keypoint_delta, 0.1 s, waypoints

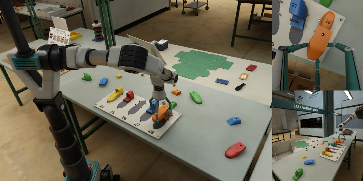R 59 874 975, -2 100 -1, 68 0 -73, 73, tips 0 -45 199, 37 20 199, -37 20 199. Base. Camera 954, -5 57 82, 100 10 0

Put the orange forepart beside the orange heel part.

R499508500511501489490501511t500513498i492489498m509489498 B500500500
